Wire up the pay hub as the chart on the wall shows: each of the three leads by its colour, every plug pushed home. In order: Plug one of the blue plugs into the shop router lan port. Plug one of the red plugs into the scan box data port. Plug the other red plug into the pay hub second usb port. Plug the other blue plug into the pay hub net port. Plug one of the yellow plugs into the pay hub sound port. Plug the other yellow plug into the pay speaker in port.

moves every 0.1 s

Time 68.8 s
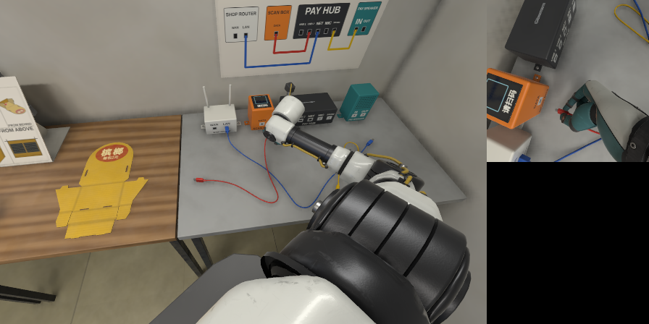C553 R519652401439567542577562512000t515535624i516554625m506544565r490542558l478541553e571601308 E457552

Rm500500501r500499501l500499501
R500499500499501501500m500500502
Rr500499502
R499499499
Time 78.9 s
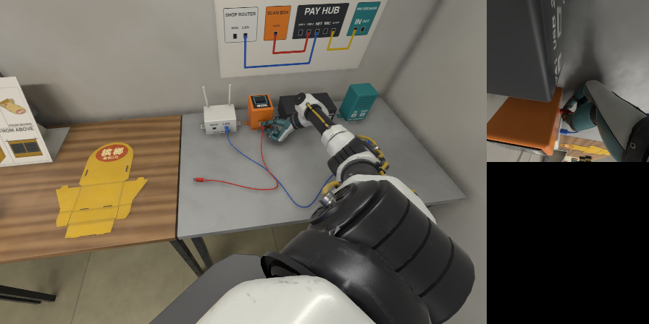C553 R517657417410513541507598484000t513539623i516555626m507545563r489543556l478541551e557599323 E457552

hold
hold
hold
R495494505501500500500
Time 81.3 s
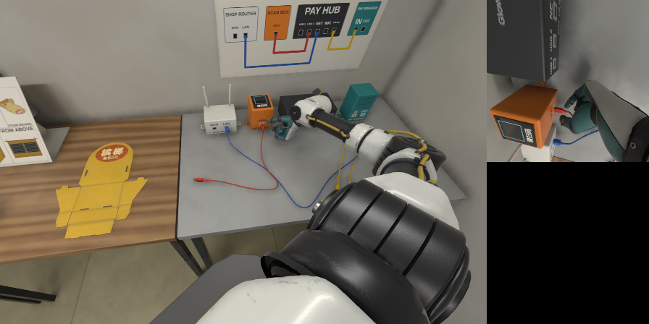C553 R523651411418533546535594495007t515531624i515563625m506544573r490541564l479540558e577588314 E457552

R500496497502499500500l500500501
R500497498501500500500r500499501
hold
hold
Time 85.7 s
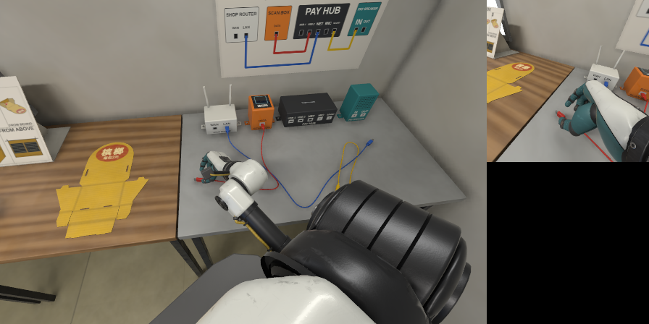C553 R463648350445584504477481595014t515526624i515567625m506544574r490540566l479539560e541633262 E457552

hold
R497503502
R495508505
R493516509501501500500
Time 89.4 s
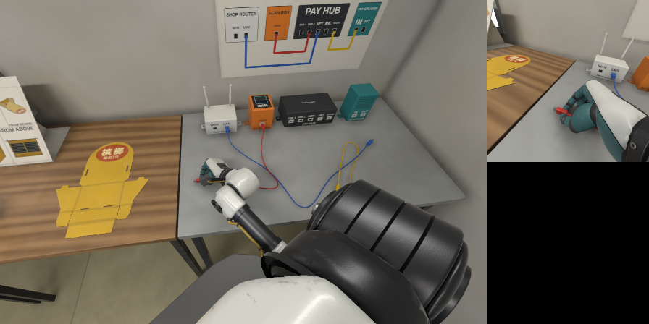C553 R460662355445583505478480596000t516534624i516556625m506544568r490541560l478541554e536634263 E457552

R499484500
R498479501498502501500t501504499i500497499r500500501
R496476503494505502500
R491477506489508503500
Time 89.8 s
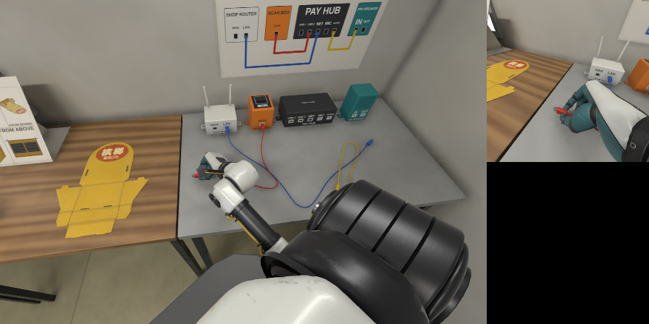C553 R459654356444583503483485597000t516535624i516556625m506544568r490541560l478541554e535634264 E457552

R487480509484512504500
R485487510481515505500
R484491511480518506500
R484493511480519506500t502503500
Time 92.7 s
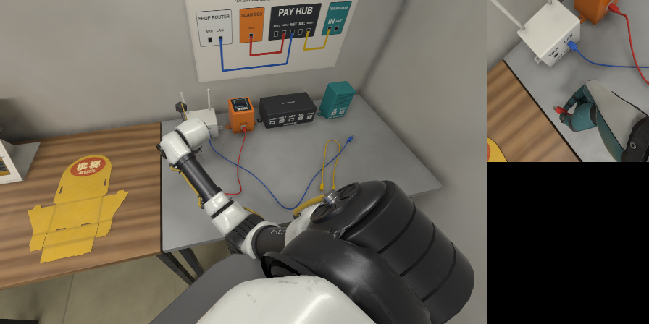C553 R438652370425566499555564554000t517535624i516556625m506544568r490541560l478541554e500627289 E457552

B506463430
B507460425
B508458422
B508458422
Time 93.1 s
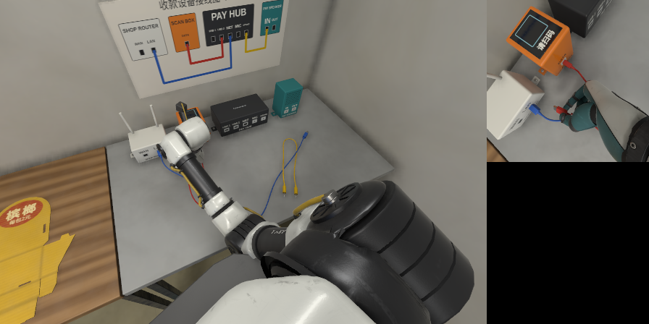C553 R438652370424565499554564554000t517535624i516556625m506544568r490541560l478541554e499627289 E457552

B507460425
Rt499504499i501495499 B506464432
B506468439
B505474451
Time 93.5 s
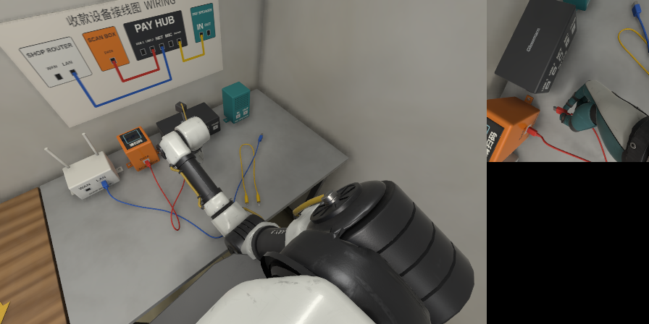C553 R438652369424565498554564554000t516535624i516556626m506544568r490541560l478541554e498627287 E457552

B504480464
B503488477
hold
hold
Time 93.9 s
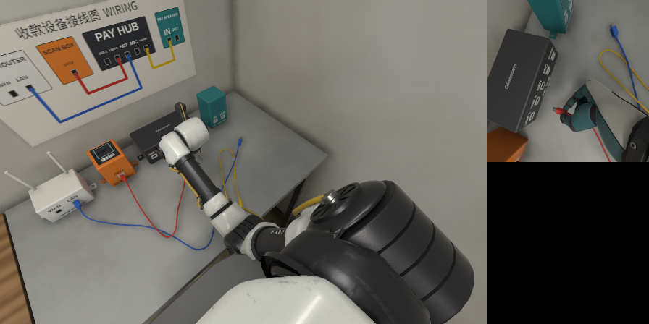C553 R437652369424565498554564554000t515535624i516555626m506544568r490541560l478541554e497627287 E457552

hold
hold
hold
hold
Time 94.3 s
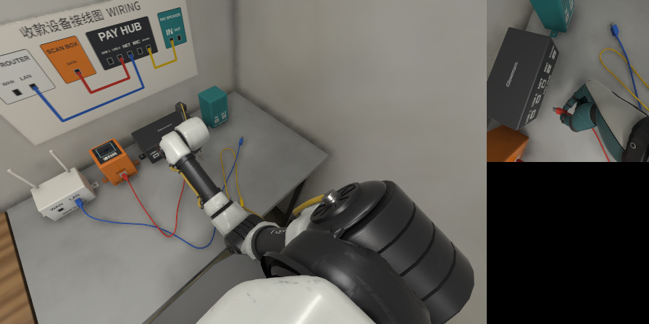C553 R438652370424565499554564554000t515535624i516555626m506544568r490541560l478541554e499627289 E457552

hold
hold
hold
hold
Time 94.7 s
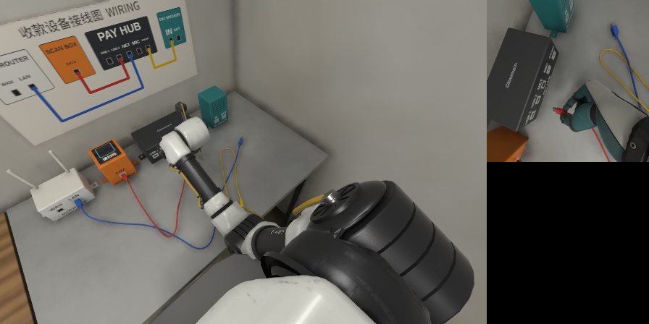C553 R438652370424565499554564554000t515535624i516555626m506544568r490541560l478541554e499627288 E457552

hold
hold
hold
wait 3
R499500500497502504500
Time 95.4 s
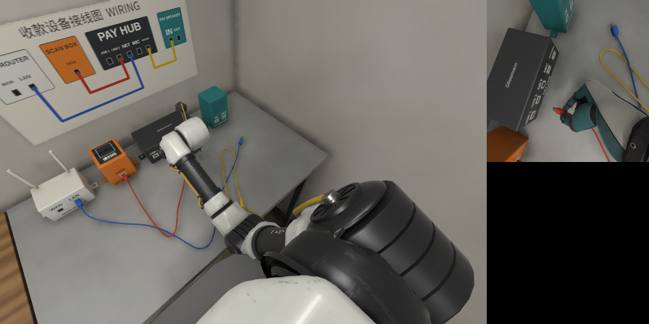C553 R438652370424565499554564554000t515535624i516555626m506544568r490541560l478541554e499627288 E457552

R498502502493504508500
R497504504488505513500
R495505506484507517500
R494505506482508519500
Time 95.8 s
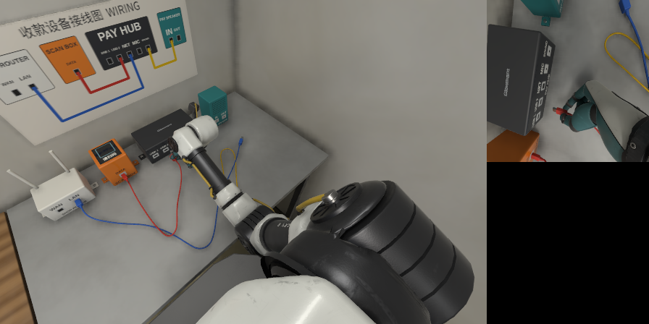C553 R435654372413548495544583536000t515535624i516555626m506544568r490541560l478541554e504627294 E457552

R494506506482508519500t501505499i501494498m500500499r500500499
R494506506482508520500t501506498i501493497r500501498l500500499
R494506505483508519500t501508498i501492497m500500498l500500498
R494505506485507516500t501509497i501492497m500500497r500501498l500501498
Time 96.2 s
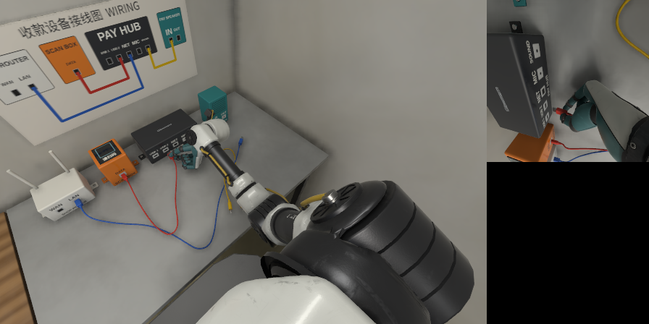C553 R432657375403522497522597510000t515535624i516555625m506544566r490542559l478541553e512625300 E457552

R493504506489505511500t501510497i501491497r500501498l500501498
R493502506494503506500m500500497r500501498
R495501504t501508498i501492498m500501498
R497499502t502504499i501496499m500500499
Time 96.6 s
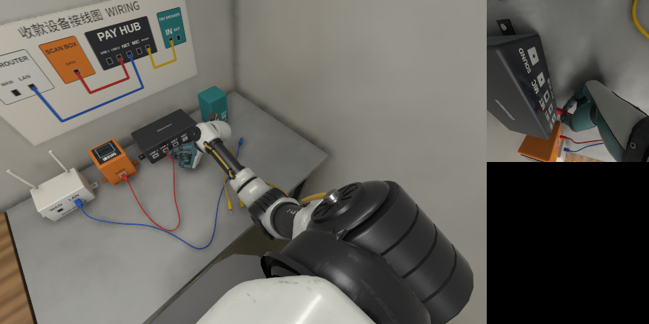C553 R430658377401514500514599501000t515535624i516555626m506545563r490543557l478542552e512623304 E457552

Rt501503499m500500502r500499501l501499501
R500499499m500499503r500499502l501499502
Rt501504499m500499503
Ri500497499m500500502r500499502
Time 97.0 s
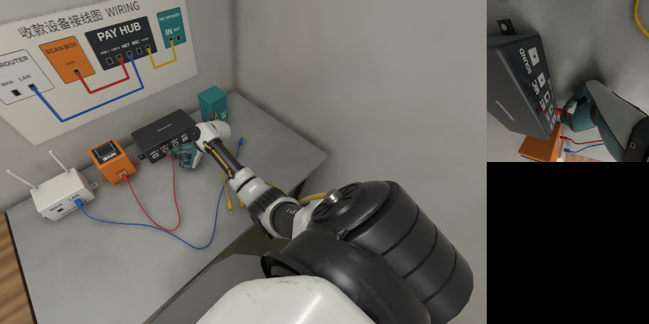C553 R430658378401514500514599501000t515534624i517555626m506544566r490542559l479541553e512623304 E457552

hold
hold
R499498500500499499500
R498498500499499498500
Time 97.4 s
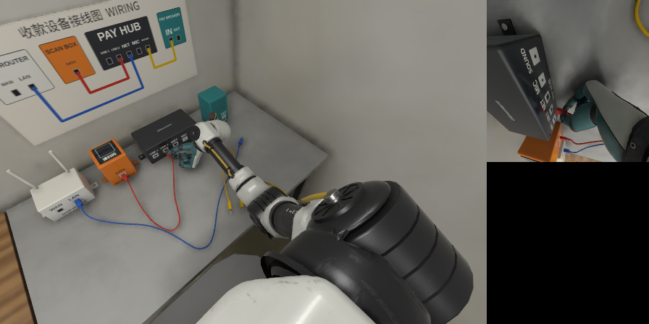C553 R430658378401515499515599501000t515535624i516555626m506544567r490541560l479540554e511623304 E457552

R498498501499499498500
hold
R499498500499500500500
R498498499498500500500
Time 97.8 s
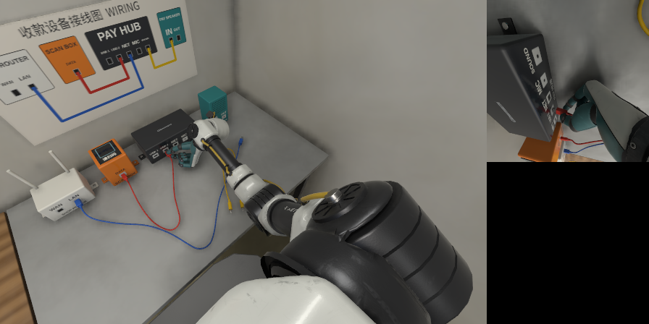C553 R429658378401516498516599500000t515535624i516555626m506544567r490541560l479540554e510622306 E457552

R498498499498500500500
R498498498497500501500
R498498498497500501500
R498498498498500501500
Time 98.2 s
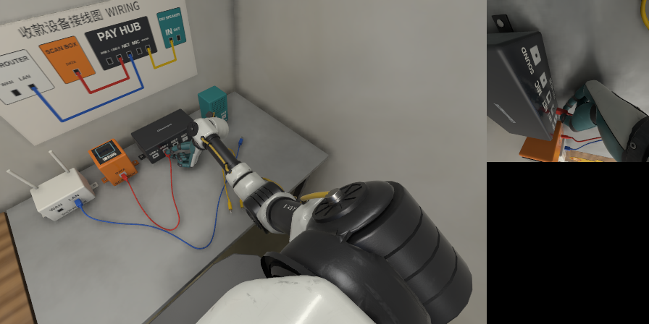C553 R428658378401515497515599496000t515535624i516555626m506544567r490541560l479541554e509621307 E457552

hold
hold
hold
R500499500501498500500t501505499i501494498l500500501
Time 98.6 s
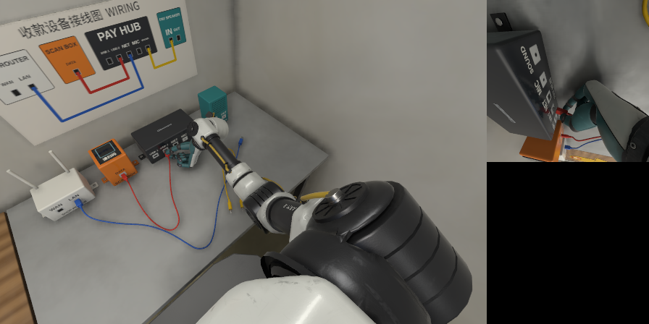C553 R428658378401515497515599495000t515535624i516555626m506544567r490541560l479540554e509621307 E457552

R501499501502496501500r499501499l501500500
R502498502503495501500t501507498i501493498m500500499
R501497502502494500500t502507498l500500499
R500497501502494499500
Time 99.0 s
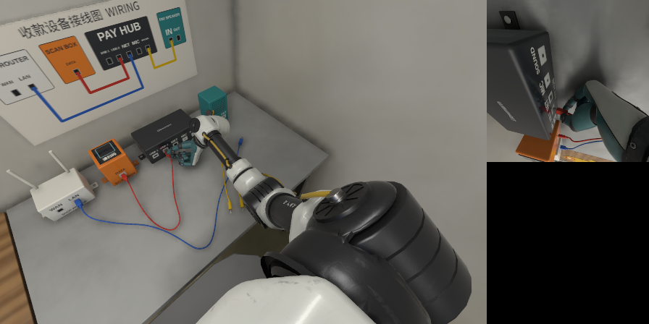C553 R429658379402514490515599499000t515535624i516555626m507544566r490542559l479541553e509620309 E457552

R500498502501495499500t502507498i501492497m500500499r500500499
R500499502500495500500t502508498i502491497m500500498r500501498l500501499
R500498502499496501500t502510497i502489496l500501498
R500498503498496501500t502511497i502488496m500500498r500501498
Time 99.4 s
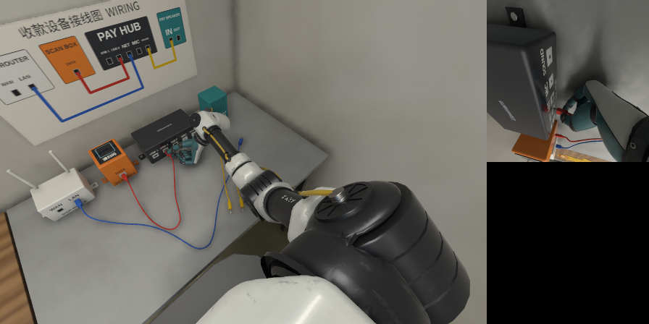C553 R429658379402514483514599500000t515536624i516555626m507544564r490543557l478541552e507617312 E457552

R499497503498496501500t503513496i502487495
R499496503499497499500t503514495i502486494m500501499
R498497502500498498500
R498497501501499498500
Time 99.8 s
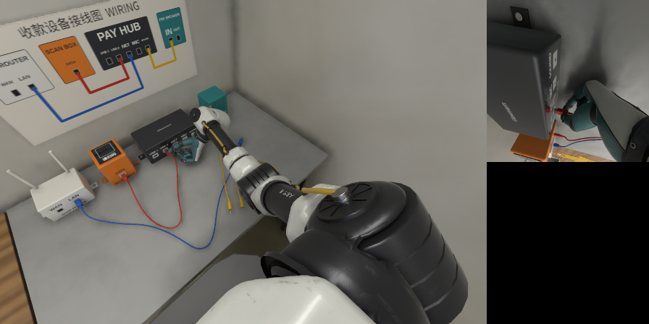C553 R429658380403515479516599499000t514537624i516555625m507545563r490543556l478541551e505614316 E457552

Rt504513496
hold
R498497500
hold
hold
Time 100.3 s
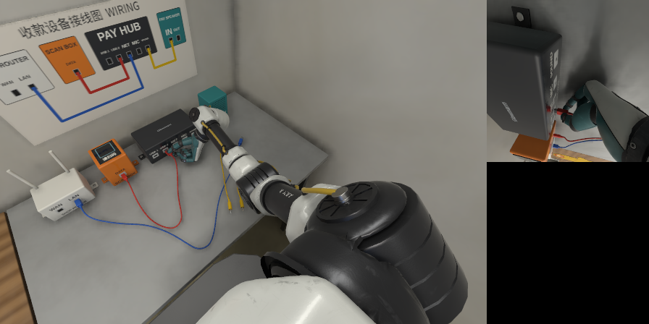C553 R429658381404516479516599499000t514536624i516555625m507545563r490543556l478541551e505614316 E457552

R498497500499500498500t505519493i504480491
R498497499497500497500t505521492i504478490
R497498500495500500500
R497499500493501503500
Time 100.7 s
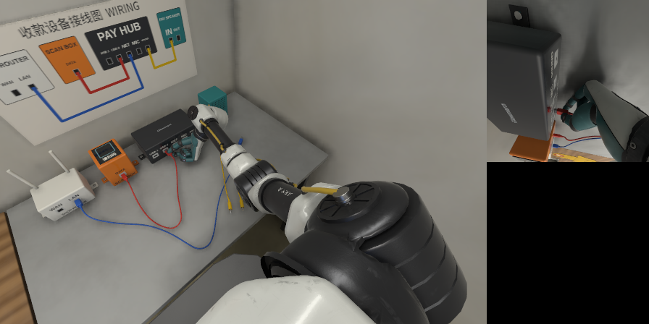C553 R429658380404517478518598495000t514537624i517555625m507545563r490543556l478541551e503612317 E457552

R497498501494501504500t506521492
R497497501497500501500i503477490
R496495502500500497500
R495494502502500494500
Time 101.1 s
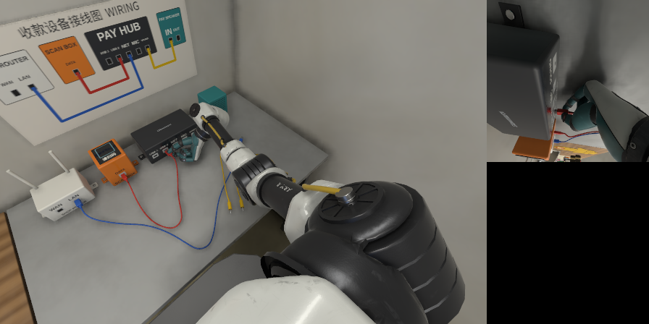C553 R429658381404514477517598489000t514538624i517555626m507545563r490543556l478541551e502609319 E457552

R494495502501500495500
R494496502499501498500
R494496502497501501500t508519492i504476488
R494496502496501502500
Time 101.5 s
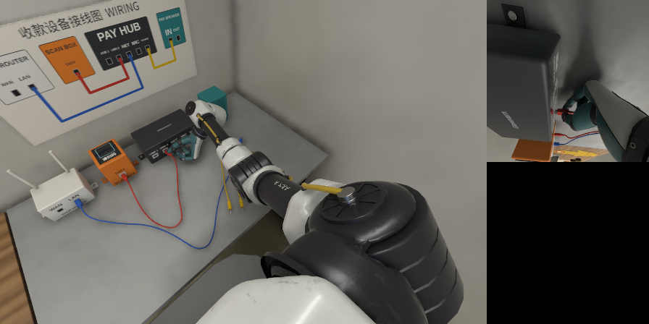C553 R428658381404518477521597488000t513538623i517556626m507545563r490543556l478541551e500608320 E457552

Ri504476489
R495496502499501501500
hold
hold
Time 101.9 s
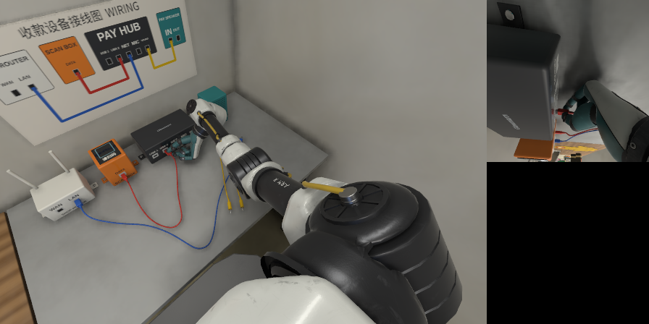C553 R428658381404516477520597485000t513539623i516556626m507545563r490543556l478541551e499606322 E457552

hold
R493496502t510526488i507469483
R492496502500501500500t510528487i507467482
R491495502499501499500t511528486i508466481
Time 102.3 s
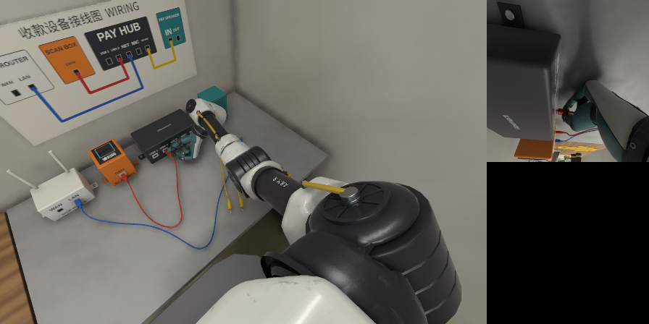C553 R428658382404517477521597484000t513539623i516556626m507545563r490543556l478541551e498605322 E457552

R490494503499500499500
R489494503499500499500
R489495503t506529486i507467482
R491495502500501500500
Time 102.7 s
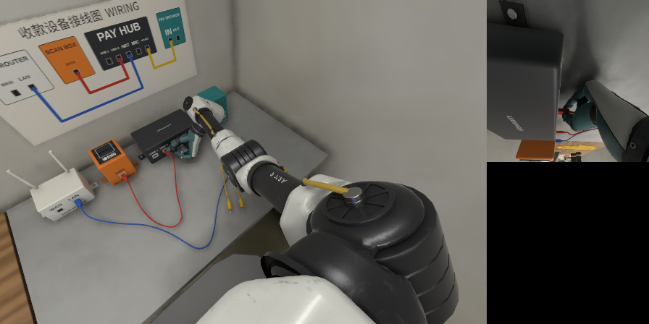C553 R427657382405518476523596482000t512540623i516556626m507545563r490543556l478541551e495602324 E457552

hold
hold
hold
R496496499t506521491i505473487
R500498499501500499500t502507498i501490497
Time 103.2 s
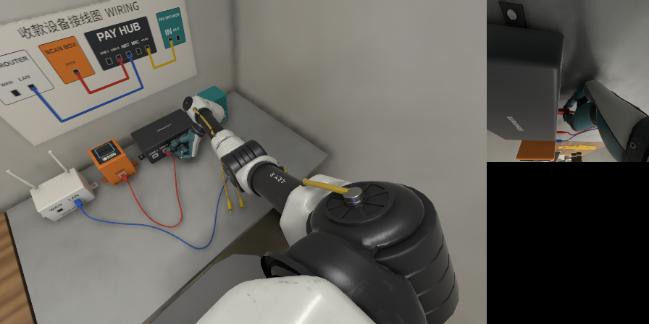C553 R427658382405519476523596482000t511540623i516557626m507545563r490543556l478541551e496602323 E457552

R500497498506500494500t500499500i500501500
R498495498511500488500t499497500i499503500
R498495497514500485500t500495500i499505500
R498494497513500485500t502492501i499506499m500499505r500499502l500499501
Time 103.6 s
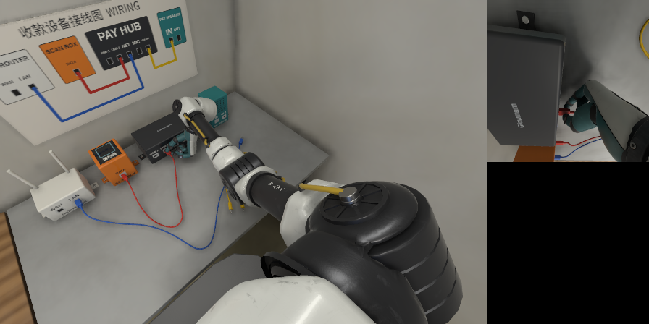C553 R427657382409535479536593494001t510537623i515560626m507545563r490543556l478541551e495607318 E457552

R502495497509500491500t504494501m500500505r500498506l501498505
R505495499i500502499m500499505r500499505l501499504
R510495499502501500500r500499503
R512492499503501502500t501500501i500499500m500498505r500500502l500500502
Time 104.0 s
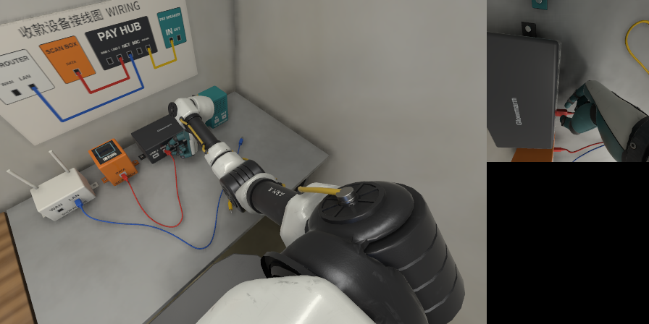C553 R430656382411543483544590502008t514531624i515564625m507544569r490541562l478540555e496610315 E457552

R515489497507500507500r500500502
R515487495510500510500r500500502
R514488494510500510500m499500502r500500502l500500502
R509490495508500507500m499501502r500500502
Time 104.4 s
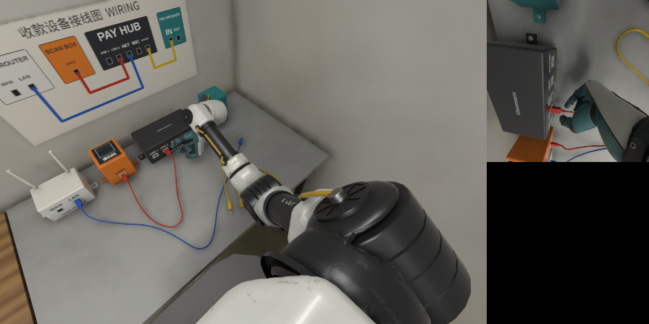C553 R435651381407534488533594513007t514531625i515563625m506543573r490541564l478540558e507618310 E457552

R505494497505499504500
R501497498502499502500l501500501
R500498499r500499501
hold
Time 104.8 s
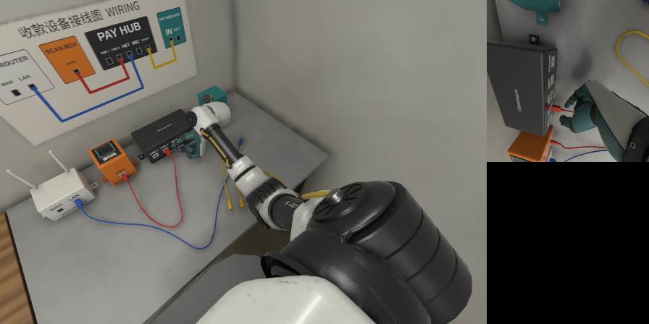C553 R436651380406532488530594516007t514531625i515563625m506544574r490541566l479540559e511620309 E457552

Rl500499501
hold
hold
R503496500500502497500t501494500i500505500
R508494501500505494500
